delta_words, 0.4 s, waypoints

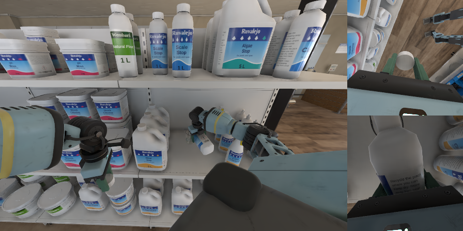R 171 501 630, 18 97 17, 93 -22 29, 74. L -230 385 253, 0 100 -1, 24 -1 -97, 43. Camera 628, 0 46 89, 100 0 0

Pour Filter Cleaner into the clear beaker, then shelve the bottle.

R left 1 down 3 away 2 tipaway 5 tipleft 2 close 12 L near 1 close 12
